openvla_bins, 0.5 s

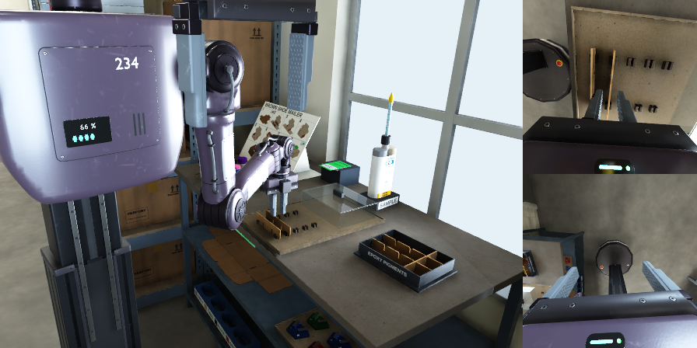R -9 -65 370, -2 94 35, -76 21 -61, 110. L 52 115 1238, -1 94 35, 86 -17 48, 24. Base. Camera 608, 1 -94 -35

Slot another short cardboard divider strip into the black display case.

128 128 128 128 128 128 255 128 151 138 129 129 130 0 128 128 128
